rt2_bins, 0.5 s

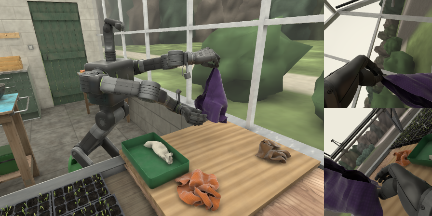R 592 -27 960, 99 10 -9, 10 -100 0, 22, tips 15 28 125, 21 65 125, 4 65 126, -13 64 122, -28 69 110. L 629 6 1221, 36 78 -50, -83 3 -56, 0, tips 14 -41 125, 22 -53 126, 4 -51 125, -13 -47 122, -28 -49 109. Base. Camera 743 -998 1379, -35 86 -36, 93 37 -4

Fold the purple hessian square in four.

0 123 130 128 128 128 128 248 128 134 128 128 122 128 128 120 128 128 120 128 128 120 128 128 128 128 128 128 128 255 128 128 128 128 128 128 128 128 128 128 128 128 128 128 128 128 128 128
